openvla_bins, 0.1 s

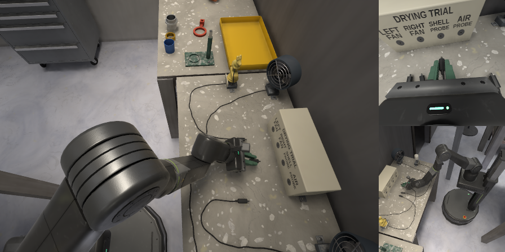R 236 128 671, 82 28 49, -4 89 -45, 14. Base. Camera 714, -1 -45 -89

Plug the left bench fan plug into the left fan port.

130 113 135 128 126 125 1 128 128 128
